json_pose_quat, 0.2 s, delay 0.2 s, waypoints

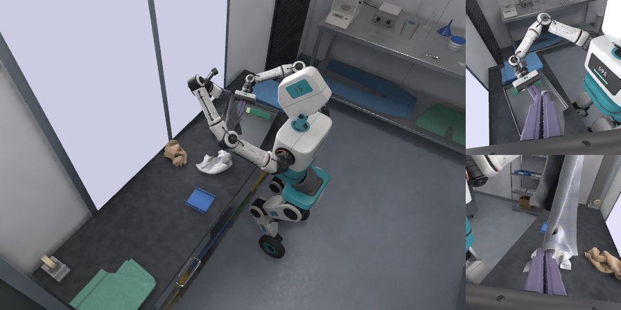R 446 26 243, -27 87 -42, 95 30 -1, 3. L 451 150 518, -16 -75 -64, -98 20 1, 3. Base. Camera -290 1231 1639, 33 -53 -78, -81 -58 6
{"right": {"position": [0.446, 0.026, 0.243], "rotation": [0.436, -0.500, -0.678, -0.317], "gripper": 0.003}, "left": {"position": [0.451, 0.150, 0.518], "rotation": [0.332, 0.575, -0.699, 0.266], "gripper": 0.003}, "base": [0.000, 0.000, 0.000]}

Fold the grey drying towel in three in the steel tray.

{"right": {"position": [0.455, 0.026, 0.231], "rotation": [0.408, -0.529, -0.672, -0.320], "gripper": 0.005}, "left": {"position": [0.457, 0.155, 0.522], "rotation": [0.322, 0.591, -0.688, 0.273], "gripper": 0.005}}
